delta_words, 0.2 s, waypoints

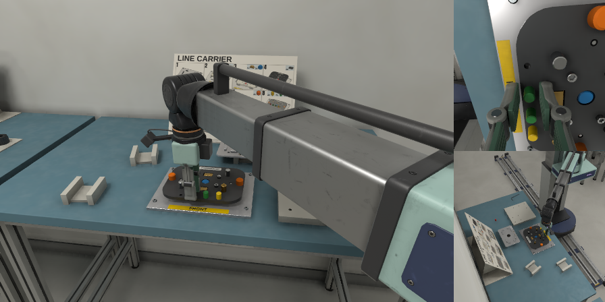R -79 385 548, 0 100 0, 17 0 98, 22. Base. Camera 1279, 0 46 89, 100 0 0

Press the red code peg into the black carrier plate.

R right 3 up 14 away 2 B500500500
